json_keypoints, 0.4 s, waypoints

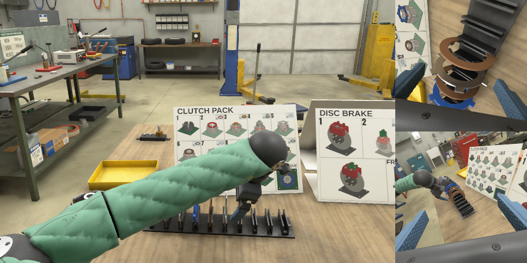R 702 -170 1122, 39 89 -22, 90 -42 -14, 110. L 776 282 911, 49 23 -84, -87 8 -49, 110. Base. Camera 61 390 1359, 94 -2 -35, -2 -100 -1
{"right": {"points": [655.2, -277.4, 1148.1, 643.9, -142.6, 1130.4, 760.2, -197.8, 1112.7]}, "left": {"points": [717.0, 253.9, 1011.3, 719.4, 287.3, 879.1, 832.4, 276.6, 942.2]}, "base": [0.0, 0.0, 0.000]}

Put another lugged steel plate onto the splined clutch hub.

{"right": {"points": [655.0, -277.0, 1148.3, 643.7, -142.2, 1130.5, 760.1, -197.4, 1113.0]}, "left": {"points": [743.3, 261.1, 964.1, 744.0, 298.7, 832.9, 857.8, 285.7, 894.1]}, "base": [-0.2, -0.2, 0.000]}
